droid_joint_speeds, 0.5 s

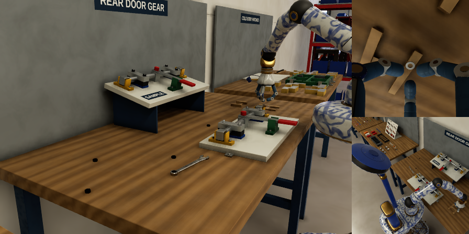R joints 14 53 -29 85 31 49 37, 513 -288 30, 1 0 -100, -1 -100 0, 22, tips 0 -19 133, 16 9 132, -16 9 133. Torso joints 579. Base. Camera 87 1317 376, 50 -82 -26, -85 -52 0

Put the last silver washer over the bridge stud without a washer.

[0.02, 0.07, 0.04, 0.00, 0.03, -0.07, -0.02, 0.85, 0.000, 0.000, 0.000, 0.000, 0.000, 0.000, 0.000, 0.000, 0.000, 0.000, 0.000, 0.000, 0.000]
